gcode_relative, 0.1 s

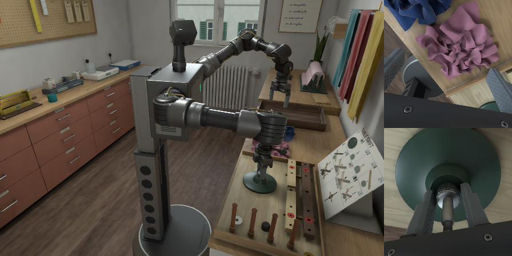R 467 -95 66, 0 0 -100, 31 -95 0, 34. L 551 349 272, 0 0 -100, 61 -79 0, 110. Base. Camera 353 -1089 789, -19 87 -45, 98 22 0

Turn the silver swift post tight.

T1 G91 G1 X0.0 Y0.0 Z0.0 A0.0 B0.0 C1.0 S39.6
